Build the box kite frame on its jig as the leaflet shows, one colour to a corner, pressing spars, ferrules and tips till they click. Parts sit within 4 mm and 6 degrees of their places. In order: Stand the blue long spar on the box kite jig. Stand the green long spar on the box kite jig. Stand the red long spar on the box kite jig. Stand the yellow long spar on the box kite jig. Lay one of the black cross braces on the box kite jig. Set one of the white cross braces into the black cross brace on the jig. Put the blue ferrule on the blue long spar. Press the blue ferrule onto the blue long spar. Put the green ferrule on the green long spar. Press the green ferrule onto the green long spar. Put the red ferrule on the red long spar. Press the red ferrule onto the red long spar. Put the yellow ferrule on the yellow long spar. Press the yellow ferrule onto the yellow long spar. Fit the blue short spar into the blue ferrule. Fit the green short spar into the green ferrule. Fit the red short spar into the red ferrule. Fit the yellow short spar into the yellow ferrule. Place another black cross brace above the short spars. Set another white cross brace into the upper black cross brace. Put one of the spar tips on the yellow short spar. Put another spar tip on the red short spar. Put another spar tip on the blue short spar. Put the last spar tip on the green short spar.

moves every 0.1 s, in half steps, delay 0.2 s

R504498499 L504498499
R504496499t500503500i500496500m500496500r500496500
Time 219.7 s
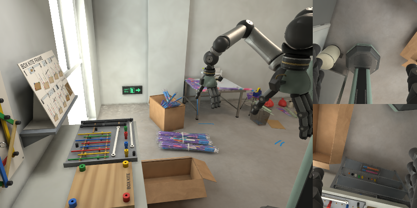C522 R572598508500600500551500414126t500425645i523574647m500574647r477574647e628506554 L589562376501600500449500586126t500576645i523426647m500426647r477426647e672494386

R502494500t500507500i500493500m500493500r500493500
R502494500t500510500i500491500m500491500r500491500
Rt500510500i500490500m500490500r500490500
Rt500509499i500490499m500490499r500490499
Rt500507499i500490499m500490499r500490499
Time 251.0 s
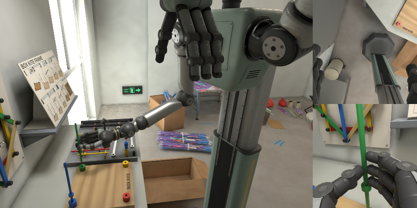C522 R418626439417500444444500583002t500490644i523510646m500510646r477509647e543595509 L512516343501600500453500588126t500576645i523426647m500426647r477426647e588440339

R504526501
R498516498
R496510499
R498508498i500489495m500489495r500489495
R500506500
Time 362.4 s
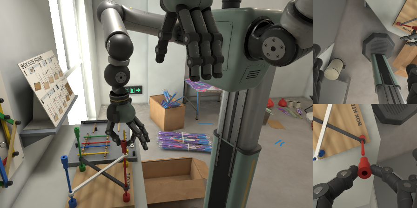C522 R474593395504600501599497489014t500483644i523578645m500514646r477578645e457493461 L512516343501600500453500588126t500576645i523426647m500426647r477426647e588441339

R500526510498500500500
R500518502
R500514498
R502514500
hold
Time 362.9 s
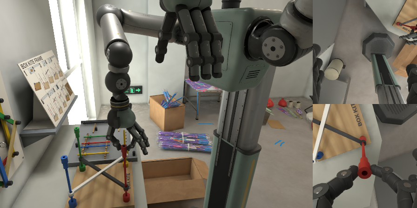C522 R474599396503600499599496489014t500483644i523578645m500514646r477578645e456497461 L512516343501600500453500588126t500576645i523426647m500426647r477426647e588441339

hold
R500498502
hold
R501500504t500509497m500486495
R501508504t500503499m500495499
R501516504t500499500m500500499
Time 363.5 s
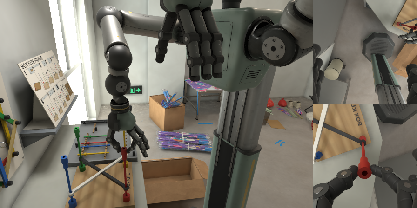C522 R474601396503600499599497489014t500483644i523578645m500514646r477578645e456498461 L512516343501600500453500588126t500576645i523426647m500426647r477426647e588441339

R503514504m500500499
R503510504t500499500m500500499
R501504504t500499500m500501500
R501502504t500497500m500502500
Rt500492500i500508496m500508500r500508496
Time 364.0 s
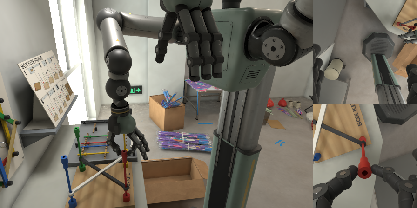C522 R474604396503600499599497489018t500481645i523578645m500517646r477578645e456500461 L512516343501600500453500588126t500576645i523426647m500426647r477426647e588441339

R500494502t500494500i500514492m500507500r500514492
R500476502i500514492r500514492
R505458503i500513492r500513491
R525468502i500510493r500511492
R542486499i500508493r500509493e509488484
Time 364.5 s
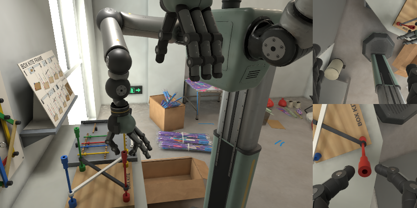C522 R474601396503600499599497489031t500475645i523592637m500524646r477592637e456497462 L512516343501600500453500588126t500576645i523426647m500426647r477426647e588441339

R532504498i500505495e509498482
R512514500i500504497e503508491
R500520502500500500500i500502499e499514496
R499520504i500501500e499514496
R501522506e499516496
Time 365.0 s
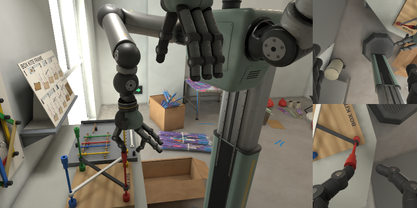C522 R480600395503600499599497489032t500475644i523603629m500524646r477602630e457497459 L512516343501600500453500588126t500576645i523426647m500426647r477426647e588441339

R503524504t500497502e499518496
R503520504t500495503i500501499e498520498
R505512503e498514500
R503496504t500493504e499500504
R503480504
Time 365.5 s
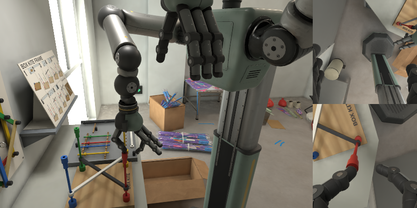C522 R480601395501600499599499489029t500478643i523601630m500524646r477602630e457497458 L512516343501600500453500588126t500576645i523426647m500426647r477426647e588440339

R501478504t500495502
Rt500501500
Rt500502499
Rt500503499
R500496502t500500499m500501500
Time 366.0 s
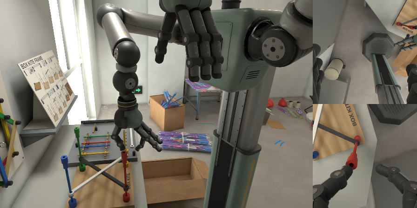C522 R480598396503600499599497489035t500472646i523601630m500524646r477602630e457495460 L512516343501600500453500588126t500576645i523426647m500426647r477426647e588441339

R499478504t500497499m500504500
R497460517500498500500
R490462557500494500500
R481478599500492500500t500499500
R474502618500490500500
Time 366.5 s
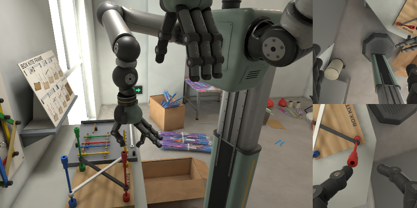C522 R479592398503600499600497491039t500471645i523601630m500527647r477602630e455491466 L512516343501600500453500588126t500576645i523426647m500426647r477426647e588441339

R471522623500490500500e476504604
R473530621500490500500e483508607
R474530616500490500500e491514607
R474532618502492500500e496518614
R476534616502492500500e504522613
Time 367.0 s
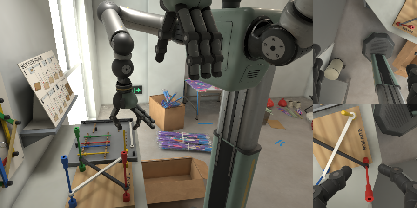C522 R472596430503600499600497500040t500470645i523601630m500528647r477602630e449493496 L512516344501600500453500588126t500576645i523426647m500426647r477426647e588441339

R477550612502492500500e510532600
R481566597500492500500e514554587
R485590576500492500500e511572563
R489608555500492502500e506576535 Le494498501
R494616536500492502500e505582517
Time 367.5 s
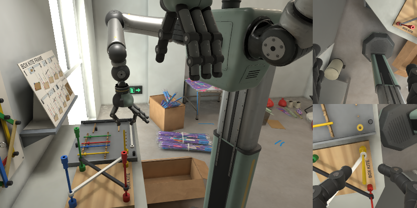C522 R466610459504600500600496508040t500470645i523601630m500528647r477602630e452505523 L512516344501600500453500588126t500576645i523426647m500426647r477426647e588441339

R498616523500492502500e504578497
R500598512500494502500
R501572504500496500500
R502548500
R502532502498498502500e504526497
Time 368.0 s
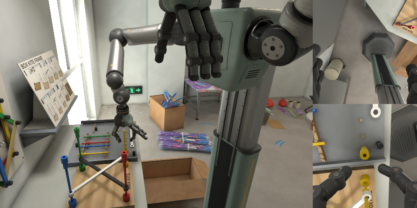C522 R464640466503600501599496515040t500470645i523601630m500528647r477602630e453523522 L511516343501600500453500588126t500576645i523426647m500426647r477426647e588440339

R502518502e507524505
R504508499500500500500e505518505
R502502500
hold
hold
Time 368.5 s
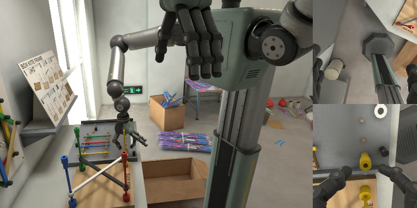C522 R464647466503600501599497516040t500470645i523601630m500528647r477602630e454528523 L512516344501600500453500588126t500576645i523426647m500426647r477426647e588440339

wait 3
R502498500
R504500497
hold
R502498500
hold
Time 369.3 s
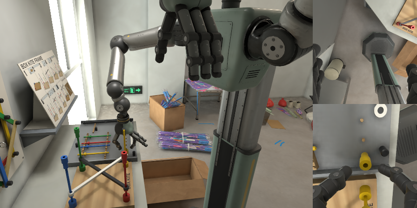C522 R464647466503600501599497516040t500470645i523601630m500528647r477602630e454528522 L512516343501600500453500588126t500576645i523426647m500426647r477426647e588440339

hold
R502514502t500503500i500501499m500497500
R505528503t500507500m500493500
R505526503t500510500m500490500
R502516502t500511500m500489500
Rt500503500m500495499
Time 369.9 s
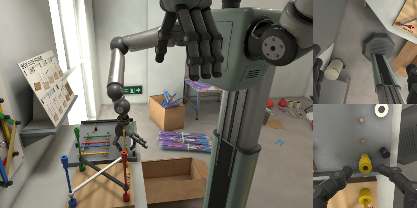C522 R464651466503600501599497516032t500474645i523601631m500524647r477602630e454530521 L512516343501600500453500588126t500576645i523426647m500426647r477426647e588440339

Rm500499500
Rt500502499m500496499
Rt500508498i500499500m500489497r500497503
Rt500512496i500496503m500482493r500494505
R502500500t500513495i500494505m500482492r500494505
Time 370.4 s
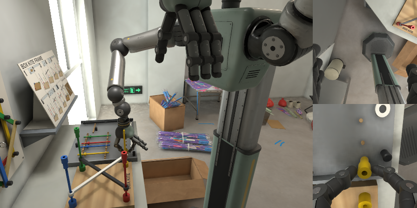C522 R464652466503600501599497516017t500481645i523600632m500516646r477602630e454531521 L512516343501600500453500588126t500576645i523426647m500426647r477426647e588440339

Ri500495504m500482492r500494505
Ri500496503r500494505
R502496502t500507498i500496503m500490496r500493505
R502488502t500505499m500493498
R500476500i500499501
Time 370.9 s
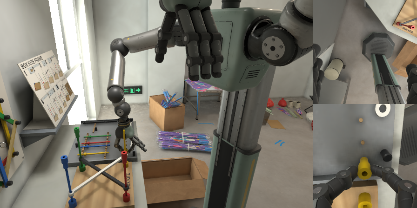C522 R464653466503600501599497516015t500482644i523591638m500515646r477593637e454531521 L512516343501600500453500588126t500576645i523426647m500426647r477426647e588440339

R500458498500506500500r500497502
R499438494500514500500
R500414486500524500500
R496398478500534500500t500506498m500490496e493448507
R495390474500536500500t500507498m500488496
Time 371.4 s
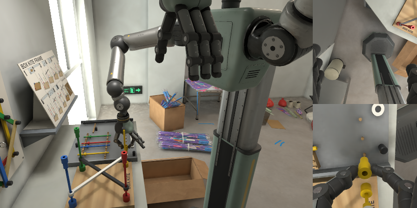C522 R464641465503600500600497508017t500482645i523589640m500516646r477588641e454524525 L512516343501600500453500588126t500576645i523426647m500426647r477426647e588440339

R495388472502536500500t500508497m500486495
R497394472502540500500t500510496m500485494
R499394470500544500500t500511496m500483493r500499500e494446487 Le498500500
R502394467500550498500t500512495m500482492e494424479
R504402467502554498500i500500499r500498501e495416470
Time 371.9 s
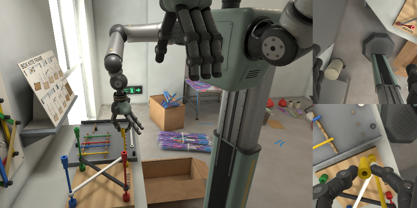C522 R462609457503600498595497468015t500482644i523588640m500515646r477586641e453510525 L512516343501600500453500588126t500576645i523426647m500426647r477426647e588440339

R509418468502556500500r500496502e497432472
R513434469502558500500e499440474
R513450473502560500500e499456474
R512466477500558500500r500497501e500474478
R509486482500558500500
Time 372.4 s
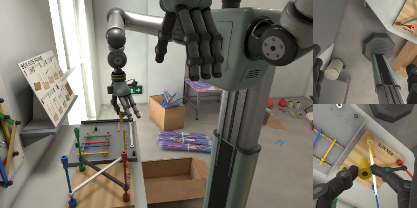C522 R464588449502600498564497423015t500482644i523584643m500515646r477582643e452492518 L512516343501600500453500588126t500576645i523426647m500426647r477426647e588440339

R508502488500556500500r500497501
R507516493500548498500
R505522495500538500500
R504522499500524500500
R502518502500512500500
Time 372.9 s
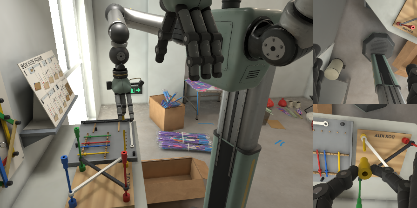C522 R466589445501600497522497402015t500482644i523584643m500515646r477579645e451493514 L512516343501600500453500588126t500576645i523426647m500426647r477426647e588440339

R502514502498506500500t500507498m500487495r500499501
R502508502t500504499m500492497
Rr500501500
Ri500506496
Rr500501499
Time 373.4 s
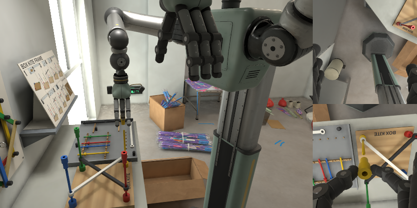C522 R466592445501600496516496401016t500481645i523584643m500515646r477579645e451495515 L512516343501600500453500588126t500576645i523426647m500426647r477426647e588440339

hold
R504502499
R508518501502500502500
R513532502505500503500e493510471
R508530501
R500520500500500502500
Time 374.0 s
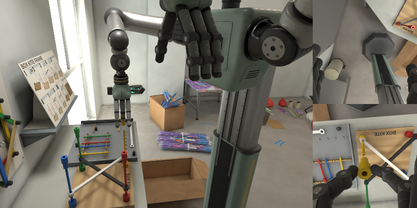C522 R467596445500600498516498401016t500481645i523586642m500515646r477579644e450497511 L512516343501600500453500588126t500576645i523426647m500426647r477426647e588440339

R498516500
R498512502
R500506502
hold
hold
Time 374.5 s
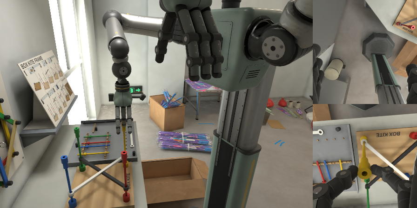C522 R467601445499600498516498401016t500481645i523586642m500515646r477579644e449499510 L512516343501600500453500588126t500576645i523426647m500426647r477426647e588440339

R502508502t500504499i500504498m500494498r500501500
R502516502t500501499i500501499m500498499r500501500
R502516502t500499500i500499500m500501500r500499500
R502508502i500498501r500499500
R502504502t500499500i500497502
